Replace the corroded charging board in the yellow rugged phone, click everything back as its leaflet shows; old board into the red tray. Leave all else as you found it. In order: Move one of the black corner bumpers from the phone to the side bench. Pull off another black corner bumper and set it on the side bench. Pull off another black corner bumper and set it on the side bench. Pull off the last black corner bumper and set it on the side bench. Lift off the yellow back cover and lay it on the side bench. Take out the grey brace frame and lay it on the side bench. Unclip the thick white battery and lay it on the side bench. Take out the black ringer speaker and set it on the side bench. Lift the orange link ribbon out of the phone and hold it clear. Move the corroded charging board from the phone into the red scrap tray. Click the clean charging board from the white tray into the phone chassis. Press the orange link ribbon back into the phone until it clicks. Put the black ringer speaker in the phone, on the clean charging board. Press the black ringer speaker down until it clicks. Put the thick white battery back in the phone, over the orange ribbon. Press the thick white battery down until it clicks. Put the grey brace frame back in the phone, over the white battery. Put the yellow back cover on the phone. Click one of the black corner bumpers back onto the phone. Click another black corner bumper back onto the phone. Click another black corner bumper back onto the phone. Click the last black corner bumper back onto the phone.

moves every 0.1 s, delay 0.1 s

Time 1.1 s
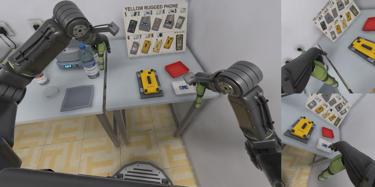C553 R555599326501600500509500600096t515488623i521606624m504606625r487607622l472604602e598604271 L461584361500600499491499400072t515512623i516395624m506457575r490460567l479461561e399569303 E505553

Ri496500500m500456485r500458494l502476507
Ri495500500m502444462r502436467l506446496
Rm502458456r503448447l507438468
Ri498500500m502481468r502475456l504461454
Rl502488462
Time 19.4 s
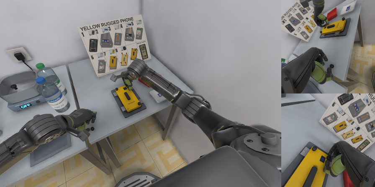C549 R480627375500600500452500588008t517531606i518563608m506543574r490540566l479539560e555603317 L444629311500600500474500404014t517473607i517432608m506457574r490460566l479461559e382591236 E477549

Ri501495500
Rt500498500i500499499
Rt501503498i501494496m500500499r500500499l500500499
Rt501510495i502488492m500500497r500500497l500500497
Rt502515493i503484490l501500497
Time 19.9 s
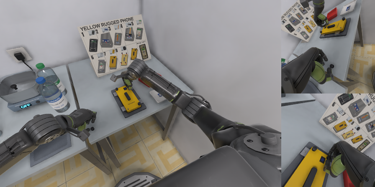C549 R480627375500600500452500588004t517533605i518560607m506543574r490540565l478539559e555603317 L444629311500600500474500404014t517473607i517432608m506457574r490460566l479461559e382591236 E477549

Rm500500497r500500497
Rt502516492i504482490m500500497r500500497l501501498
Ri502482490m500500497l501500498
Rm500500497r500500497l500500498
Rt502516491i504482489m500500497r500501497l500500498
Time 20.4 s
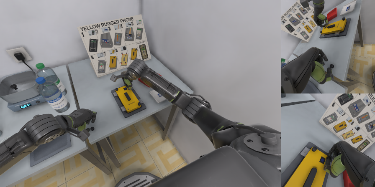C549 R480627375499600500452500588003t517534606i518560608m506543569r490540561l479540555e555603317 L444629311500600500474500404014t517473607i517432608m506457574r490460566l479461559e382591236 E477549

hold
Rm500500497r500501498l500501498
hold
R501500499m500501498r500501498l500501498
hold
hold
Rm500501499r499501499l500501499
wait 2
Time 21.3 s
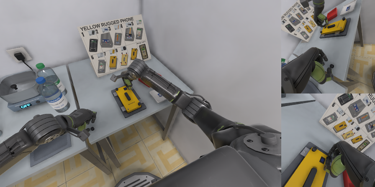C549 R480627375499600500452500588004t517534606i518560608m506545563r490542556l478542551e555603317 L444629311500600500474500404014t517473607i517432608m506457574r490460566l479461559e382591236 E477549

R501498499
R501497499
R501495499
R500493500
R500492500
R500491500
R501493499t502512494i502489495r500501500
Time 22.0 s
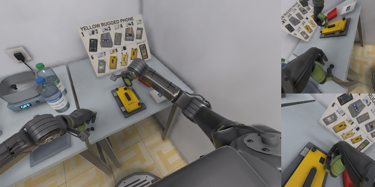C549 R480625375499600500452500588000t518540603i520551604m506545563r490542556l478542551e555602317 L444629311500600500474500404014t517473607i517432608m506457574r490460566l479461559e382590235 E477549

R501493499
R500492499t499499503i499500504m500498511r501498510l501497509
R500491499t499501502
R500493499t500503502
Rt500501500i500499499m500501503
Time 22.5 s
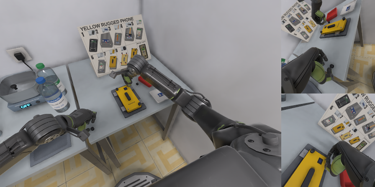C549 R480622375500600500452500588000t517539606i519551608m506543571r490540563l479539557e554601318 L444629311500600500474500404014t517473607i517432608m506457574r490460566l479461559e382591235 E477549

Rt502508495i502491494m500501499r499500499l500500499
Rt501504497i501495497m500500498r500500498l501500498
Rt500501499i500498499r500500498
Rt500495501i499506500m500499500r500500499l501500500
Rt500489500i498515500m500500502r500500502l500500501
Rt500489499i498516500l500500502
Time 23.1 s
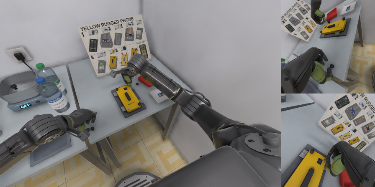C549 R480621375500600500452500588000t517538606i519553607m506543572r490540564l479539558e554601318 L444629311500600500474500404014t517473607i517432608m506457574r490460566l479461559e382591236 E477549

Rt500490500
Rt500495500m500501501
hold
Ri500499500
R501500500i500499500
R501501501
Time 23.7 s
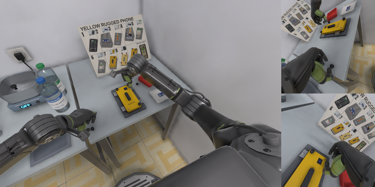C549 R480621375500600500452500588014t517527606i517567607m506544574r490540566l479539560e554601318 L444629311500600500474500404014t517473607i517432608m506457574r490460566l479461559e382591236 E477549

R501502501
hold
hold
hold
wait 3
R507497503498495502500t500499500i500501500
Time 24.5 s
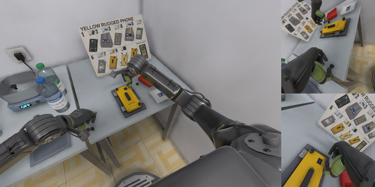C549 R480622376500600500452500588014t517527606i517567608m506544574r490540566l479539560e554601318 L444629311500600500474500404014t517473607i517432608m506457574r490460566l479461559e382591236 E477549

R513496507496489505500
R518496510494486507500
R519498511493485508500
R518499511493485509500
R517501510493485509500
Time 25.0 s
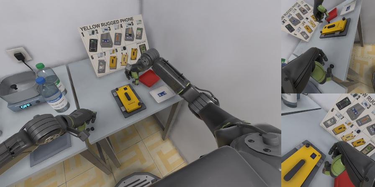C549 R487621380490599489434502575015t517526606i517568608m506544574r490540566l479539560e561599319 L444629311500600500474500404014t517473607i517432608m506457574r490460566l479461559e382591235 E477549

R517505510493485508500
R515508509494486507500
R511512506496490505500
R506514502
R503509500
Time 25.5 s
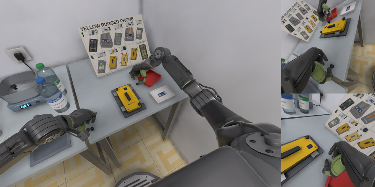C549 R494625384482595476418499558015t517526606i517568608m506544574r490540566l479539560e562596321 L444629311500600500474500404014t517473607i517432608m506457574r490460566l479461559e382591235 E477549

R501502499500500500500
hold
hold
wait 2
R500506500500506500500
R501514501500511500500
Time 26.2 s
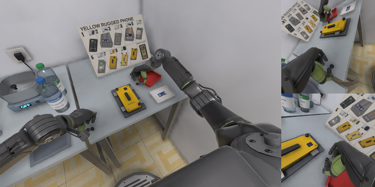C549 R494627384482595476419499558015t517526606i517568608m506544574r490540566l479539560e562596320 L444629311500600500474500404014t517473607i517432608m506457574r490460566l479461559e382591235 E477549

R501516501500510500500
R502515499500506499500
R503516498499503499500
hold
Rr500501501
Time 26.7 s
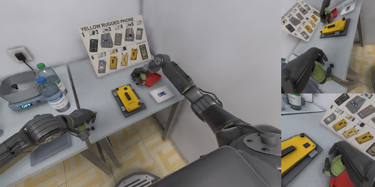C549 R493630387478596482427496568015t517526606i517568608m506544574r490540565l479539560e563600319 L444629312500600501474501404014t517473607i517432608m506457574r490460566l479461559e382591237 E477549

hold
R504514498
R503509498r500501502
R503503498
R503499499
R502495499
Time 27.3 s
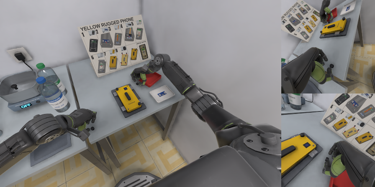C549 R494630386479596481427497568015t517526606i517568608m506544574r490541567l479539560e564600318 L444629311500600500474501404014t517473607i517432608m506457574r490460566l479461559e382591236 E477549

hold
R501496498
Rr500499499
hold
hold
hold
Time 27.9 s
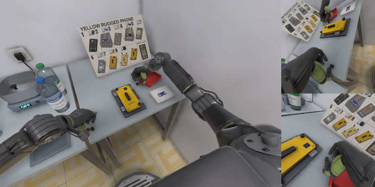C549 R494629385479595479427499568015t517526606i517568608m506544574r490540566l479539560e564599318 L444629311500600500474500404014t517473607i517432608m506457574r490460566l479461559e382590235 E477549

R499498499505500495500
R499497499511500490500
R499496498513499488500
R499497498513499488500
R499497498513499488500
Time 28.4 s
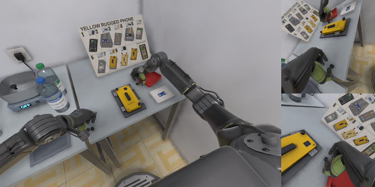C549 R494628385493599493426499568015t517526606i517568608m506544574r490540566l479539560e565599318 L444629311500600500474500404014t517473607i517432608m506457574r490460566l479461559e382591235 E477549

R499498498513499488500
R499498498513500488500
R499498498512500489500
R499502498507499494500
R500506499503499498500
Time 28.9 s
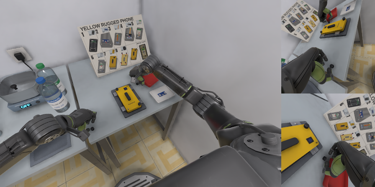C549 R495628386513598516426500567015t517526606i517568608m506544574r490540566l479539560e565599318 L444629311500600500474500404014t517473607i517432608m506457574r490460566l479461559e382591236 E477549

R501508500
R500507499
R500506499
R500505499
R500504499
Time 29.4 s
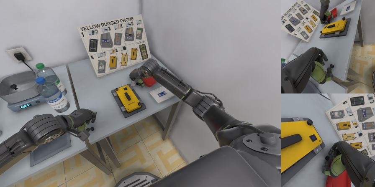C549 R495632386514598517426499567015t517526606i517568608m506544574r490540566l479539560e565600317 L444629311500600500474500404014t517473607i517432608m506457574r490460566l479461559e382591235 E477549

R500503499
hold
hold
R501497499t500505501i500496501
R501495499
Rt500504500i500495500
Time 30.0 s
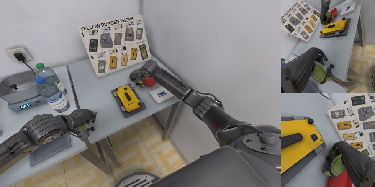C549 R495633386514598517426499567014t517526606i517567607m506544574r490540566l479539560e565601316 L444629311500600500474500404014t517473607i517432608m506457574r490460566l479461559e382591236 E477549

R500497499t500502500i501495500
Ri501495500
Rt500502500i501495500
Rt500503500i500495500
Rt500503500i500495500
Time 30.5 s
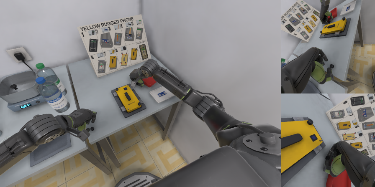C549 R495632386514598517426499567005t517531607i518560608m506544574r490540566l479539560e565601317 L444629311500600500474500404014t517473607i517432608m506457574r490460566l479461559e382591236 E477549

Rt500500499i500499499
Rt501503497i501496497m500500498r500500498l500500498
Rt501506496i501494496m500500497r500500497l500500497
Rt501507496i501493496m500500497l501500497
Rt500508497i502492496m500500497r500500497l501500497
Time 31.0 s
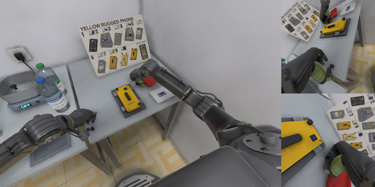C549 R495632386514598517426499567003t518533606i518558608m507544573r490540565l479539558e565600317 L444629311500600500474500404014t517473607i517432608m506457574r490460566l479461559e382591235 E477549

Ri502491496m500500497r500500497
Rm500500497l500500498
R500498499m500500497r500500497l500500498
R500496500
R497493502t500508496m500500497r500501497l500501498
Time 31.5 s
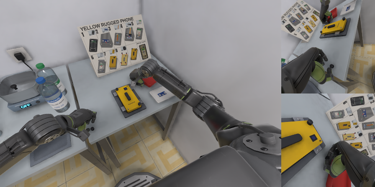C549 R495632386514598517426499567003t518533607i519557609m507544568r490540561l479539555e565600317 L444629311500600500474500404014t517473607i517432608m506457574r490460566l479461559e382591236 E477549

R493491505
R485493512m500500497r500501498l500501498
R478497518
R475499520
R478500519m500501499r500501499l500501499
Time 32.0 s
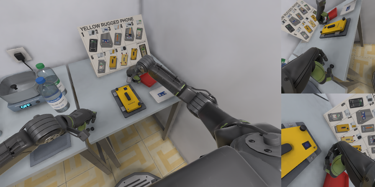C549 R489630391514598516426499567003t518533607i519557609m507544564r490541557l478540552e557598320 L444629311500600500474500404014t517473607i517432608m506457574r490460566l479461559e382591236 E477549

R486503512
R494507504
R499506500r499501499
R500502499500500500500
R501500499
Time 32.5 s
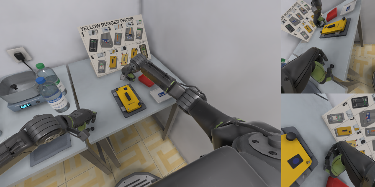C549 R482632397514598517426499567003t518533607i519557609m507545563r490542556l478541551e549596322 L444629311500600500474501404014t517473607i517432608m506457574r490460566l479461559e382591235 E477549

hold
Rt501506497i501493496r500501500
Rt500502499i500498499
Rt500499500i500501500r500499500
Rt500496501i500503500r500499500
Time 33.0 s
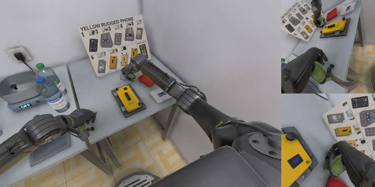C549 R482632397514598516426499567003t518533607i519558609m507545563r490543556l478542551e549596322 L444629311500600500474500404014t517473607i517432608m506457574r490460566l479461559e382591235 E477549

Rt500494501i500505500
Rt499492499i498512499m500499505r500500503l500499504
Rt499495499i498508499m500498507r500499504l500499503
Rt499498499m500498508r500499507l501498506
Rm500500506l501500503
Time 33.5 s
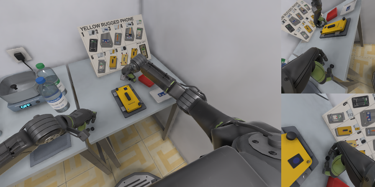C549 R482632397514598516426500567016t517525606i517568608m507543569r490541559l478540554e549596322 L444629311500600500474500404014t517473607i517432608m506457574r490460566l479461559e382591235 E477549

Rt500501500m500501504r500500504l500500503
Rr500500502l500500502
Rr500500502
Rr500500502
R500497499m500500501l501500501
R500495499
R500493500
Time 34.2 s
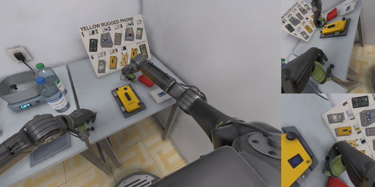C549 R482632397514598516426500567015t517526606i517568608m507544574r490540566l478540559e549596322 L444629311500600500474500404014t517473607i517432608m506457574r490460566l479461559e382591235 E477549

R501492500499500501500l500499501
R501494500495500505500
R501496500490500509500
R502497500487500512500
R501497500486500513500
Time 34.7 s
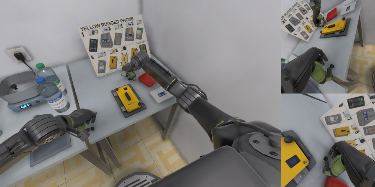C549 R482630397507599509426500567015t517526606i517568608m507544574r490540566l479539560e549594323 L444629311500600500474500404014t517473607i517432608m506457574r490460566l479461559e382591235 E477549

R502498500486501512500
R501498500487500512500
R501499500487500512500
R501499500486500512500
R501499500486500512500
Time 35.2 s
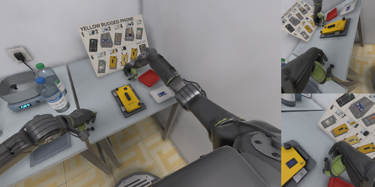C549 R481629396484597483426499567015t517526606i517568608m507544574r490540566l479539560e546591325 L444629311500600500474500404014t517473607i517432608m506457574r490460566l479461559e382591235 E477549

R501498499488500511500
R501499498493500507500
hold
hold
R500498499500501500500
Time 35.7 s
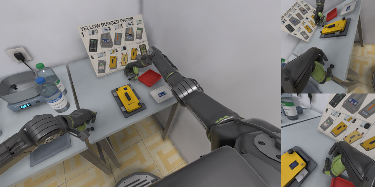C549 R481628396470590467425499567015t517526606i517568608m507544574r490540566l479539560e543587327 L444629311500600500474500404014t517473607i517432608m506457574r490460566l479461559e382591235 E477549

hold
R501499499500500500500
R501499499
hold
hold
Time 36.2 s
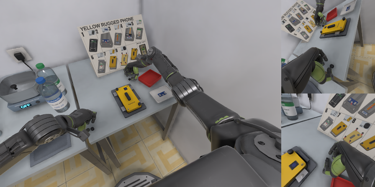C549 R481628396470589467426499567015t517526606i517568608m507544574r490540566l479539560e543587327 L444629311500600500474500404014t517473607i517432608m506457574r490460566l479461559e382591235 E477549

hold
hold
R500498498
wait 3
R501504499
R501508499
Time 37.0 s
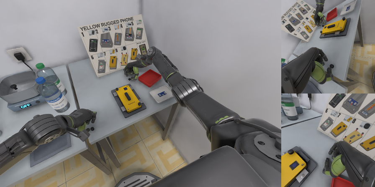C549 R481628396470590467426499567015t517526606i517568608m507544574r490540566l479539560e543588327 L444629311500600500474500404014t517473607i517432608m506457574r490460566l479461559e382590235 E477549

R500509498
R500507499
R501504499
hold
hold
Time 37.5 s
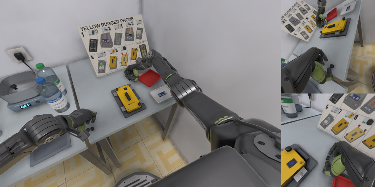C549 R481632396470589467426499567015t517526606i517568608m507544574r490540566l479539560e542588327 L444629311500600500474500404014t517473607i517432608m506457574r490460566l479461559e382591235 E477549

Rt501505500i501495500
hold
Ri500495500
Rt500502500i500495500
Ri500495500
Rt500501500i501495500
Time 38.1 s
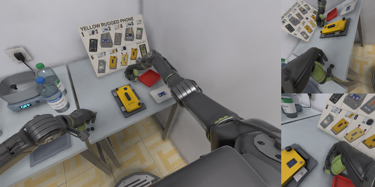C549 R481632396470589467426499567007t518531606i518563608m507544574r490540566l479539560e542588326 L444629311500600500474500404014t517473607i517432608m506457574r490460566l479461559e382591235 E477549

Rt500503500i501495500
Rt500501500i500499500
Rt500502498i500498498m500500499r500500499l500501499
Rt501505497i501495497m500500497r500500497l501500497
Rt501507497i502493496
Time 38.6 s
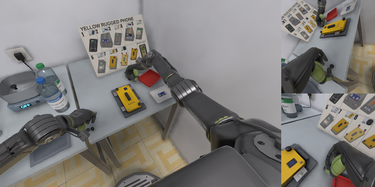C549 R481632396470589467426499567005t517532607i518559608m507544574r490540566l478539560e542588327 L444629311500600500474500404014t517473607i517432608m506457574r490460566l479461559e382591235 E477549

Rm500500497r500500497l501501497
Rt500507497i501492496m500500497r500500497l501501497
Rm500500497
Rm500500497r500500497l500500498
Rm500500497r500500497l500500498
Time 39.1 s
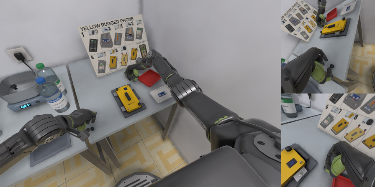C549 R481632396470589467426499567002t518534606i519558607m507544569r490540561l479540555e542588327 L444629311500600500474500404014t517473607i517432608m506457574r490460566l479461559e382591235 E477549

hold
Rm500500497r500501497l500501498
R500497499
R500496499m500500497l500501498
R500494499
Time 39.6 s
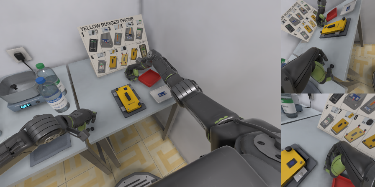C549 R481632396470589467426499567002t518534606i518558607m507544564r490541557l479541552e542588327 L444629311500600500474500404014t517473607i517432608m506457574r490460566l479461559e382590235 E477549

R501490498t501506497m500501498r500501499l500501499
R501484498
R503479497502500498500
R505476493507500494500r499501499
R509478487511500491500
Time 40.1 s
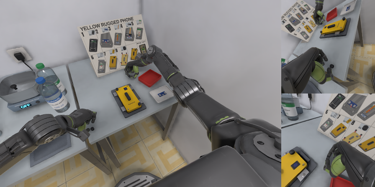C549 R482625395472591470426499567003t518534606i518558607m507545563r490542556l478542551e544588326 L444629311500600500474500404014t517473607i517432608m506457574r490460566l479461559e382590235 E477549

R511483482512500489500
R513489480513500488500e530509492
R514494478514499488500e529508491
R515497478513499488500
R514498478513500488500
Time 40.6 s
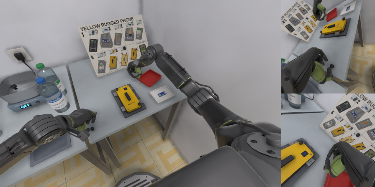C549 R489620386493600493426499567003t518534606i518558607m507545563r490543556l478542551e560595322 L444629311500600500474500404014t517473607i517432608m506457574r490460566l479461559e382591235 E477549

R514498478513500488500
R515498478513500488500
R515499478513499487500
R514499478513499487500
R514500478513500488500
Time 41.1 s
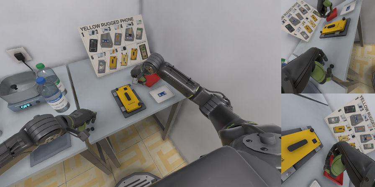C549 R498620376516597518426499567003t518534606i518558607m507545563r490543556l478542551e571598317 L444629311500600500474500404014t517473607i517432608m506457574r490460566l479461559e382591235 E477549

R515501478513500488500
R515504479514500487500
R513509480514500487500
R510515483511500490500
R507520488507500493500
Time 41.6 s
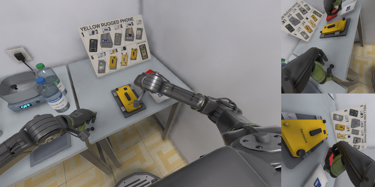C549 R507623366536583541426499567003t518534606i518558607m507545563r490543556l478542551e578600312 L444629311500600500474500404014t517473607i517432608m506457574r490460566l479461559e382591236 E477549

R505520492504500496500
R503516496
R501510499
hold
hold
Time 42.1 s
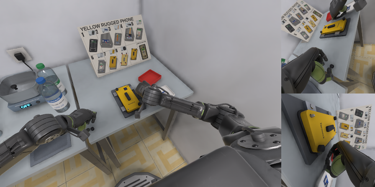C549 R509631364540579546426499567003t518534606i518558607m507545563r490543556l478542551e580603307 L444629311500600500474500404014t517473607i517432608m506457574r490460566l479461559e382591236 E477549

hold
R500499499t500503499i501496499
Rt500499500i500499500
R500500499t500498501i500502500
Rt500496500i499504499
Rt499493499i499509499m500499503r500499502l500499501
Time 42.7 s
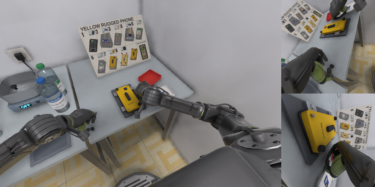C549 R509631364540579546426499567005t518532606i518559608m507545563r490543556l478542551e580604307 L444629311500600500474500404014t517473607i517432608m506457574r490460566l479461559e382591236 E477549

Rt499492500i499509500m500499507r500498506l501497503
Rt499496500i499506500m500498507l500499504
Ri500501500m500499507r500499503l500499503
Rt500501500m500500505r500500505l501499505
hold
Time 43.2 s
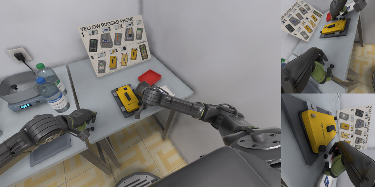C549 R508632364540580546426499567016t517525606i517569608m507543570r490541561l478540554e580604307 L444629311500600500474500404014t517473607i517432608m506457574r490460566l479461559e382591236 E477549

Rl501500504
Rm499500501r500500502l500500502
R500498499
R500497499
R500494499
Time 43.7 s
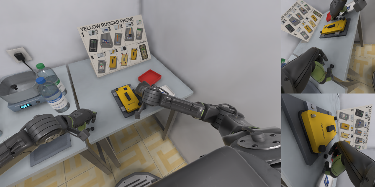C549 R508631364540579546426499567015t517526606i517568607m506543574r490540566l478539559e580604307 L444629311500600500474500404014t517473607i517432608m506457574r490460566l479461559e382591236 E477549

R500492500
R500491500
R501490499
R500490499498502502500
R500493498495505507500e500497503
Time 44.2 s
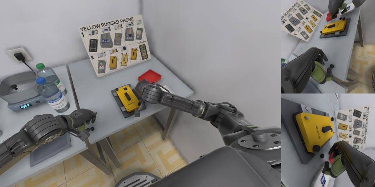C549 R509627364540580545426499567015t517526606i517568607m506543574r490540566l478539559e580603308 L444629311500600500474500404014t517473607i517432608m506457574r490460566l479461559e382591236 E477549

R500497497492506510500
R500498497491507511500
R500498497491507511500
R500498496491507512500
R501498496491507512500
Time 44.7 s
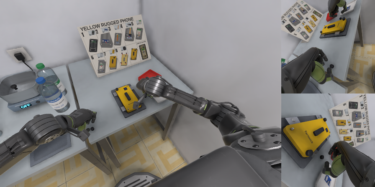C549 R508626362528592528435497576015t517526606i517568607m506543574r490540566l478539559e580602308 L444629311500600500474500404014t517473607i517432608m506457574r490460566l479461559e382591236 E477549

R501498497491507511500
R501498497491507511500
R500499497491507511500
R501499497491507511500
R501498497492507512500
